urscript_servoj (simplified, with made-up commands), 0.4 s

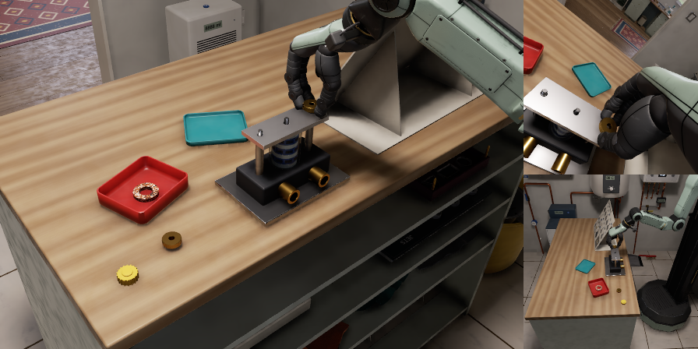R joints 1 5 109 -9 -77 15, 603 -25 147, 0 1 -100, 96 -30 0, 20, tips 19 36 148, 31 74 150, 7 76 149, -13 52 67. Torso joints 834. Camera 208 685 628, 45 -64 -62, -81 -58 2
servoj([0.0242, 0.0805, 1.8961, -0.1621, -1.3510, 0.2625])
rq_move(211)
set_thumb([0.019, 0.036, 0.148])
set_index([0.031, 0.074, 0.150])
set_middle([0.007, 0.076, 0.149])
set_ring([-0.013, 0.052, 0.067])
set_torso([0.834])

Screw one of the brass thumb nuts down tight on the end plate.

servoj([-0.1217, 0.1553, 1.8056, -0.5181, -1.5618, 0.8679])
rq_move(244)
set_thumb([0.021, 0.058, 0.142])
set_index([0.029, 0.063, 0.147])
set_middle([0.007, 0.066, 0.146])
set_ring([-0.013, 0.051, 0.068])
